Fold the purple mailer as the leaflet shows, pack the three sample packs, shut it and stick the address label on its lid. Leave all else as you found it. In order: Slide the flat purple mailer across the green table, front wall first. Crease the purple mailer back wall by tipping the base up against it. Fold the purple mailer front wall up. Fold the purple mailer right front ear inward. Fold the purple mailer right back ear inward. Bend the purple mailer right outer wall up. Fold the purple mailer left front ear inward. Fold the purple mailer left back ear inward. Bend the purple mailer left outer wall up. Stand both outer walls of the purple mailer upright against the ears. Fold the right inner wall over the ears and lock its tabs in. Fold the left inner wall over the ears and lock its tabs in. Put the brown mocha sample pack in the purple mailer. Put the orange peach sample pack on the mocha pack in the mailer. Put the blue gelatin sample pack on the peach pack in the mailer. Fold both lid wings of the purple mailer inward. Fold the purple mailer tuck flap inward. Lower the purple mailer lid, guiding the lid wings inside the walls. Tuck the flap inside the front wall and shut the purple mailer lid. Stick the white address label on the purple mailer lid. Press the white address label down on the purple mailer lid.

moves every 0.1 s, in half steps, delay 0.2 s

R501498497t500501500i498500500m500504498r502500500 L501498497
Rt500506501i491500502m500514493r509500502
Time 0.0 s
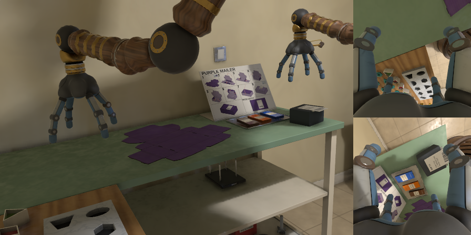C514 R652553628500600500432500427195t500390679i609500679m500609679r391500679e684506531 L419558482500600500568500573195t500610679i610500679m500390679r390500679e498500414

Rt500530508i481500505m500516492r519500505
Rt500530508i481500505m500516492r519500505
Rt500530505i481500503m500514491r519500503
Rt500534500i481500503m500512492r519500503
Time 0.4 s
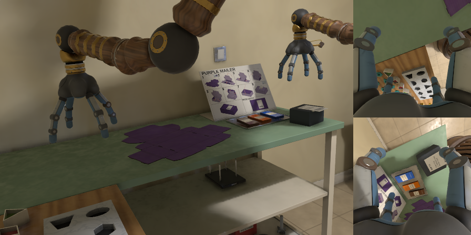C514 R652553628500600500432500427194t500409684i596500682m500623672r404500682e684506532 L419558482500600500568500573195t500610679i610500679m500390679r390500679e498500414

Rt500537495i481500501m500510492r519500501
Rt500537490i481500500m500507494r519500500
Rt500535486i481500500r519500500
Rt500533481i481500498r519500498
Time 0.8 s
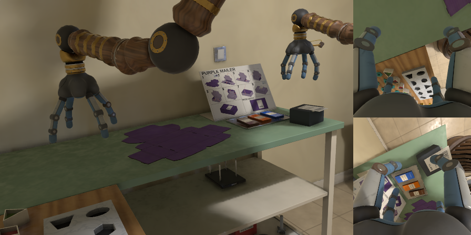C514 R652553628500600500432500427163t500454684i573500685m500637663r427500685e684506532 L419558482500600500568500573195t500610679i610500679m500390679r390500679e498500414

Rt500528481i481500497r519500497
Rt500522486i482500497r518500497
Rt500517491i485500498r515500498
Rt500515492i486500498r514500498
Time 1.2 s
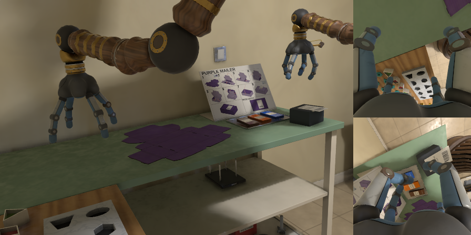C514 R652553628500600500432500427124t500496661i549500683m500639661r451500683e684506532 L419558482500600500568500573195t500610679i610500679m500390679r390500679e498500414

Rt500515489i486500497r514500497
Rt500515487i489500497r511500497
R501496494t500515479
Rt500515477
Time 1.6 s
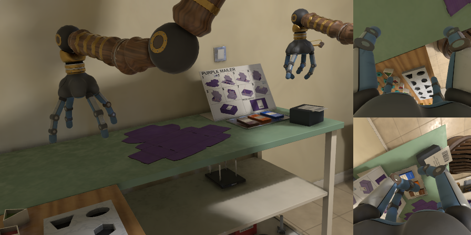C514 R652553628500600500432500427105t500515652i534500681m500639661r466500681e684506532 L419558482500600500568500573195t500610679i610500679m500390679r390500679e498500414

Rt500510484i499500500r501500500
Rt500504489
Rt500501494 L501500497
Rt500500497 Lt500499499i497500500m500488494r503500500
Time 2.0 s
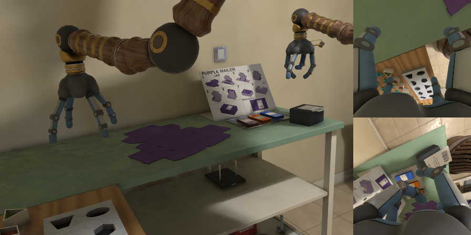C514 R652552628500600500432500427086t500534625i527500679m500639661r473500679e684506531 L419558482500600500568500573195t500610679i610500679m500390679r390500679e498500414

Lt500482505i481500505m500485492r519500505
Rt500500501 Lt500470508i481500505m500484492r519500505
Lt500470507i481500504m500485491r519500504
Lt500469503i481500503m500486491r519500503
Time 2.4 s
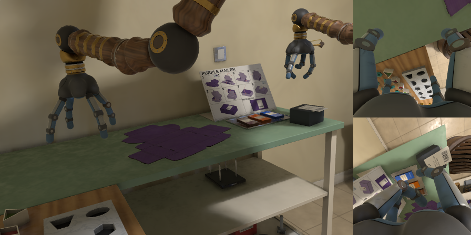C514 R652552628500600500432500427085t500534621i527500679m500639661r473500679e684506531 L419558482500600500568500573195t500599682i599500682m500379673r401500682e498500414

Lt500464498i481500502m500488492r519500502
Lt500463494i481500501m500492494r519500501
Lt500464489i481500500r519500500
Lt500466484i481500499r519500499
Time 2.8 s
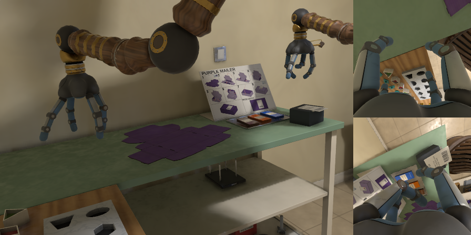C514 R652552628500600500432500427085t500534622i527500679m500639661r473500679e684506531 L419558482500600500568500573171t500554686i576500685m500362663r424500685e498500414

Lt500468481i481500498r519500498
Lt500475483i481500497r519500497
Lt500480488i483500497r517500497
Lt500484491i485500497r515500497
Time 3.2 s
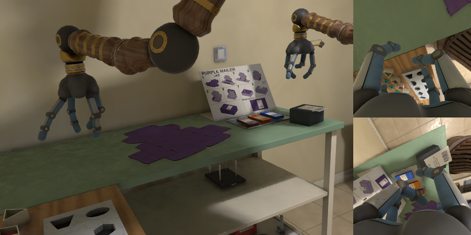C514 R652552628500600500432500427085t500534622i527500679m500639661r473500679e684506531 L419558482500600500568500573129t500509665i552500684m500360661r448500684e498500414

Lt500485491i486500497r514500497
Lt500485489i488500497r512500497
L501498494t500485487
Lt500485479
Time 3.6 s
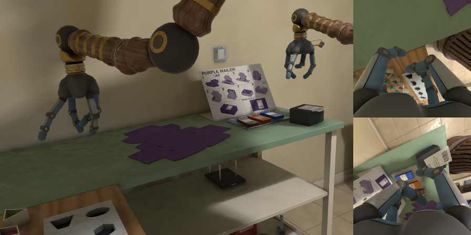C514 R652552628500600500432500427085t500534622i527500679m500639661r473500679e684506531 L419558482500600500568500573107t500487652i534500680m500360661r466500680e498500414

Lt500487479
L501498497t500492486i499500500r501500500
Lt500497491
Lt500499494
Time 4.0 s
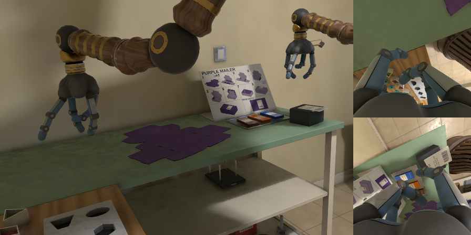C514 R652552628500600500432500427085t500534622i527500679m500639661r473500679e684506531 L419558482500600500568500573088t500468628i528500679m500360661r472500679e498500414

Lt500499497 B499504495
B495514483
B491528467
B488541453
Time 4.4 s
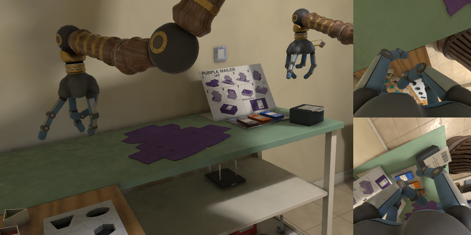C514 R653553627500600500431500428085t500534622i527500679m500639661r473500679e684506531 L419558483500600500569500572086t500466622i528500679m500360661r472500679e497500414

B485550442
B484556435
B484558432
B484556434
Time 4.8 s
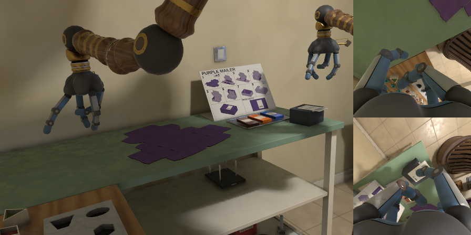C514 R673552602500600500421500439085t500534622i527500679m500639661r473500679e688506506 L420558495500600500579500561086t500465622i528500679m500360661r472500679e488500415

B486549441
B489540452
B492528466
B495514482
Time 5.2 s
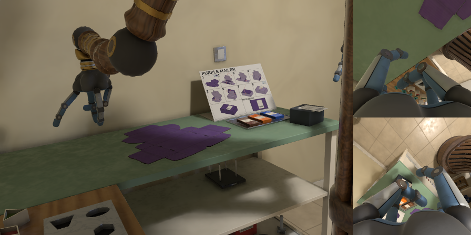C514 R692552567500600500411500455085t500534622i527500679m500639661r473500679e689506469 L423558510500600500589500545086t500465622i528500679m500360661r472500679e475499419

hold
hold
hold
hold
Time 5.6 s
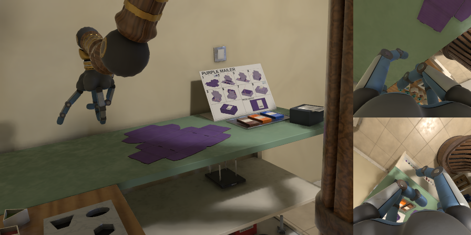C514 R695552558500600500409500459085t500534622i527500679m500639661r473500679e688506457 L424559514500600500591500541086t500465622i528500679m500360661r472500679e470499421

hold
hold
hold
hold
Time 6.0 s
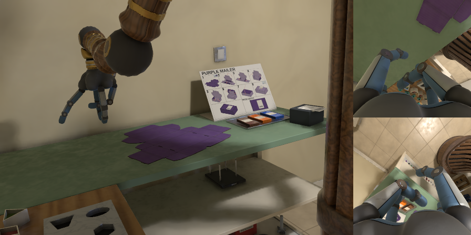C514 R696552559500600500409500459085t500534622i527500679m500639661r473500679e688506457 L425558514500600500591500541086t500465622i528500679m500360661r472500679e471500421

hold
R499500498 L503498498
R484498501500504500500 L508496495499506498500
R464494507501510497500 L516496492499514498500
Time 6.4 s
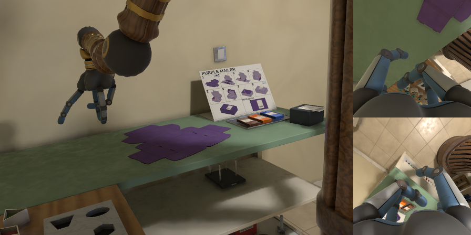C514 R696552559500600500409500459085t500534622i527500679m500639661r473500679e688506457 L425558514500600500591500541086t500465622i528500679m500360661r472500679e471500421

R435492513500518496500 L528494489498524497500
R412492518500522496500 L538492485497532495500
R400490522500524496500 L542490485494538494500
R399490520498526494500 L540488484494538494500
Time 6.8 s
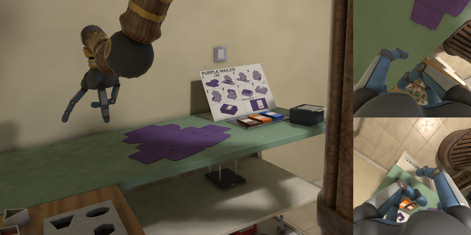C514 R686552561502600499405501469085t500534622i527500679m500639661r473500679e684507460 L430557513502600498596499528086t500465622i528500679m500360661r472500679e472501420

R399490520498526494500 L535486485496538493500
R397490521500526496500 L531488482495536492500
R396490519500526496500 L530488481493536493500
R396492519500524496500 L527486483494538494500e487494499
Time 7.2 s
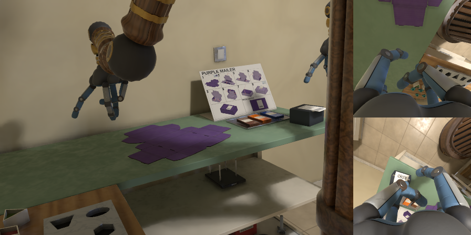C514 R664550567506600498401506488085t500534622i527500679m500639661r473500679e677508468 L438555510504600494600496499086t500465622i528500679m500360661r472500679e473502418

R398490518500524496500e474486555 L524486485494538494500e486492500
R398490518501524497500e481480560 L518486484496536493500e485490503
R399490520501524497500e483474563 L515484486496536493500e481488503
R396490519501524497500e477472567 L514484489494538494500e465478501
